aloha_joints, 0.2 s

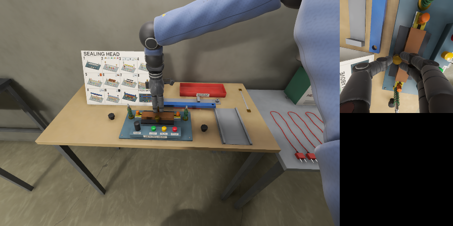R joints 114 17 -116 104 -66 18 -7, 725 14 63, 0 0 -100, -100 -6 0, 17, tips 0 -21 177, 15 19 178, -15 19 178. Torso joints 604. Base. Head -4 43. Camera 139 -9 575, 72 -5 -69, -7 -100 0
[1.998, 0.294, -2.028, 1.821, -1.153, 0.316, -0.127, 0.11, 0.000, -0.021, 0.177, 0.015, 0.019, 0.178, -0.015, 0.019, 0.178, 0.604, 0.000, 0.000, 0.000, -0.070, 0.758]

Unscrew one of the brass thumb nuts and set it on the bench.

[2.006, 0.288, -2.040, 1.820, -1.141, 0.324, -0.263, 0.11, 0.000, -0.022, 0.177, 0.015, 0.020, 0.178, -0.015, 0.015, 0.178, 0.604, 0.000, 0.000, 0.000, -0.070, 0.758]
